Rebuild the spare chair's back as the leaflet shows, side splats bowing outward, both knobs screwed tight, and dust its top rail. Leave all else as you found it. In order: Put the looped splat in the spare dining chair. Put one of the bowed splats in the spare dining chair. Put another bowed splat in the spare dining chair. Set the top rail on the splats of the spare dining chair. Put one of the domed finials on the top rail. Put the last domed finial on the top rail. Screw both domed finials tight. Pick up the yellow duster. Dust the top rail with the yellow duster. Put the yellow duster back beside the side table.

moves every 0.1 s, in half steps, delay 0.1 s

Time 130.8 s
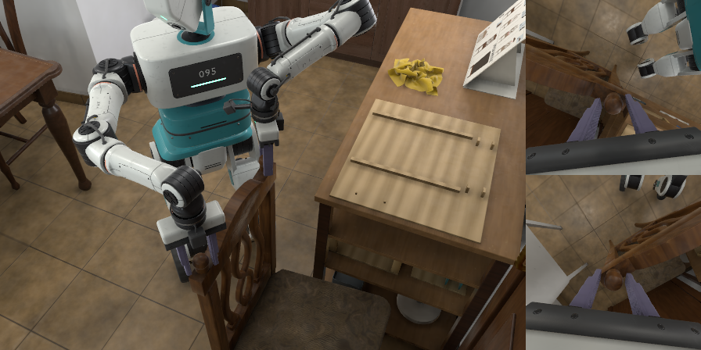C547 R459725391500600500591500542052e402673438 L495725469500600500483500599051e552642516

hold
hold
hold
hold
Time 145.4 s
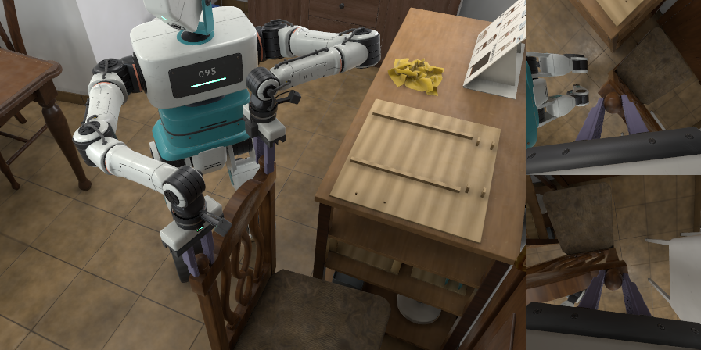C547 R459725390500600499426499433036e403673438 L494725469499600500544500410035e558661510

R496498502502610498500 L508500501500608498500e504518496
R496498502500610498500 L508500501500606498500e502516496
R496498502500610498500 L508500499500606498500e502516496
R498498500500610498500 L508500499498608498500e502518496
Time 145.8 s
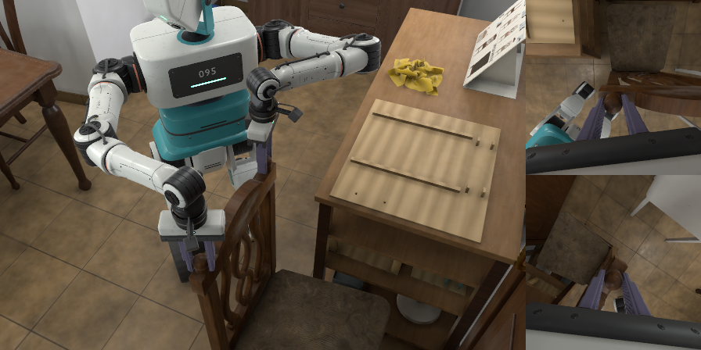C547 R459725390500600499402500520036e403673438 L494725469499600500454500411035e558666508

R498498500500610498500 L508500497498608498500e500516496
R498498500500610498500 L508500497498606500500e502516498
R498498500500610498500 L506500497498606500500e502516498
R498498500500610500500 L506500497498608500500
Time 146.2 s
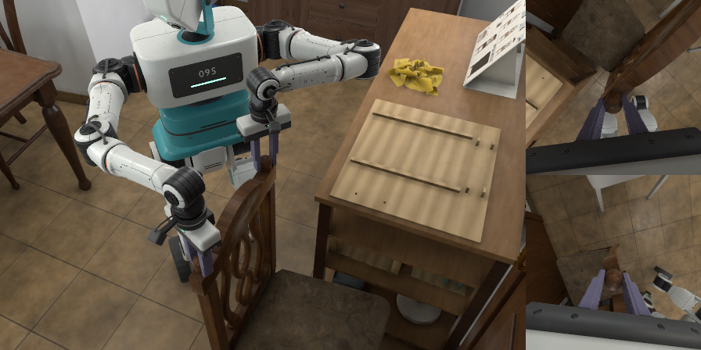C547 R459725391500600500440500580036e403673438 L494725470500600501406500465035e558669508

R498498500500610500500 L504500496498608500500
R498498500500602500500 L504498496498598500500
R498496500500564500500 L502498496498560500500e500502500
L502498496500520500500
